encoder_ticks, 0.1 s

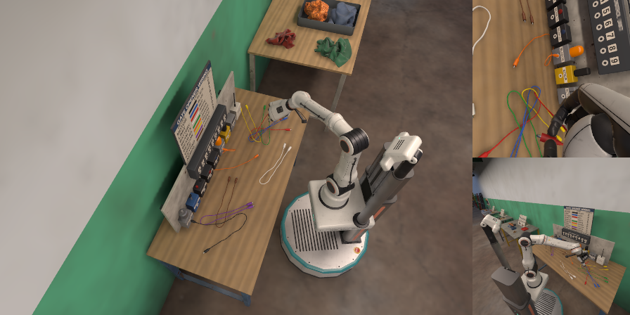R joints 65 -1 114 -140 -46 88, 326 -480 203, -13 -51 -85, 96 14 -23, 0, tips 24 52 154, 27 79 157, 9 64 89, -14 61 79, -31 59 72. Torso joints 466. Base. Camera 560 721 1819, 2 -50 -87, -100 5 -5
2792,2033,3348,453,1523,3054,0,24,52,154,27,79,157,9,64,89,-14,61,79,-31,59,72,466,0,0,2048

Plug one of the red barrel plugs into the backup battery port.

2774,1966,3429,482,1707,3071,0,26,62,150,28,69,151,9,64,89,-14,61,79,-30,59,73,466,0,0,2048
